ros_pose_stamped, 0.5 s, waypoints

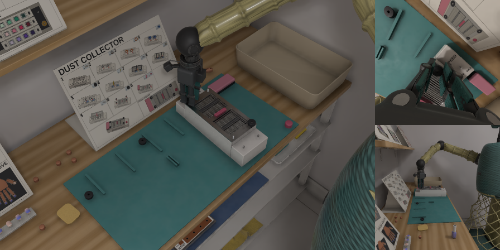R 763 -121 114, 0 0 -100, 31 -95 0, 21. Base. Camera 82 604 1124, 45 -47 -76, -73 -69 0
pose: {position: {x: 0.7627, y: -0.1206, z: 0.1142}, orientation: {x: -0.988, y: -0.157, z: -0.001, w: 0.000}}
gripper: {position: 0.0214}
base: {forward: 0.0000, left: 0.0000, turn_left: 0.000}

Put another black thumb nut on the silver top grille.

pose: {position: {x: 0.7622, y: -0.1202, z: 0.1119}, orientation: {x: -0.975, y: 0.221, z: 0.001, w: -0.002}}
gripper: {position: 0.0000}
base: {forward: -0.0001, left: 0.0000, turn_left: 0.000}
